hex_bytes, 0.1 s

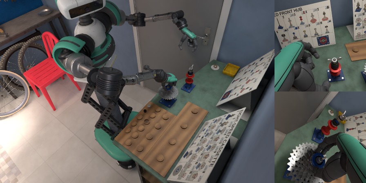R 102 851 792, 1 100 1, 75 -2 66, 35, tips 13 23 124, 24 70 125, 6 76 126, -10 41 57, -21 41 51. L 243 724 978, -19 90 -38, -89 1 46, 40, tips 15 -9 117, 15 -85 118, 6 -43 75, -9 -40 66, -21 -39 60. Base. Camera 995, -8 74 67, 99 10 0

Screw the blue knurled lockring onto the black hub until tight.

8008008007FE80090FCB780080080080080080080080080080080080080080080080080080080080080094D800800800800800800800800800800800800800800800800800800
